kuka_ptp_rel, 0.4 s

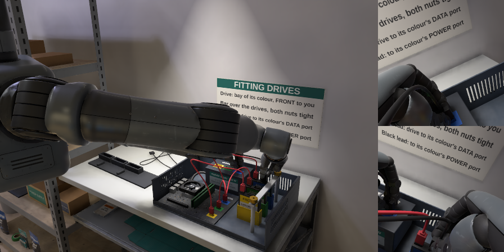R joints 68 52 -84 75 98 -23 15, 711 -158 133, -5 33 -94, 94 33 7, 1, tips 17 38 123, 24 56 124, 6 56 124, -14 43 56. L joints 45 10 -53 65 -1 -59 90, 707 -30 112, 23 -25 -94, -93 -34 -14, 1, tips 16 -39 122, 24 -57 124, 6 -56 125, -14 -43 56. Torso joints 713. Base. Camera 9 -790 636, 51 79 -34, 83 -55 -3

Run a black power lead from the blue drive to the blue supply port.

R: PTP_REL {A1 1.49, A2 -0.61, A3 -4.44, A4 -0.24, A5 -1.05, A6 3.28, A7 4.52}
R: GRIP(0.0)
L: PTP_REL {A1 -0.36, A2 0.32, A3 -0.54, A4 -1.02, A5 0.62, A6 2.81, A7 -1.16}
L: GRIP(0.0)
SET_torso({t1 -1.8})
